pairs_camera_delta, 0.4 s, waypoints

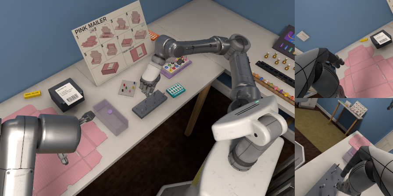R 11 -25 1149, -10 65 75, -55 59 -59, 4, tips 16 36 134, 17 65 135, 7 47 80, -11 44 71. L -270 136 689, -7 62 78, 83 48 -30, 104, tips 9 10 133, 25 -112 135, 6 -113 135, -11 -113 131. Camera 977, 7 -62 -78

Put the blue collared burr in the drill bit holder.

R: position x=-40 y=+54 z=-33 rotation rx=+0.7 ry=-8.2 rz=-10.8 grip=+1 thumb thumb_x=+1 thumb_y=+0 thumb_z=+0 index index_x=+1 index_y=-1 index_z=+0 middle middle_x=+0 middle_y=+0 middle_z=+0 ring ring_x=+0 ring_y=+0 ring_z=-1 | L: position x=+0 y=+1 z=+0 rotation rx=+0.1 ry=+0.0 rz=+0.0
